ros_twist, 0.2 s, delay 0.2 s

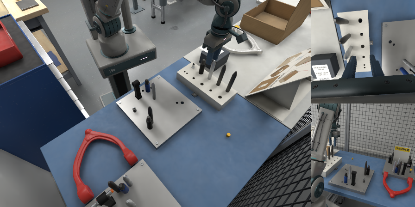R 536 288 222, 0 0 -100, 21 -98 0, 31. Camera 934 -162 711, -53 24 -81, 47 88 -4

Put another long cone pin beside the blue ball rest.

twist: {linear: {x: 0.029, y: 0.087, z: -0.166}, angular: {x: 0.00, y: 0.00, z: 0.00}}
gripper: {position: 0.031}
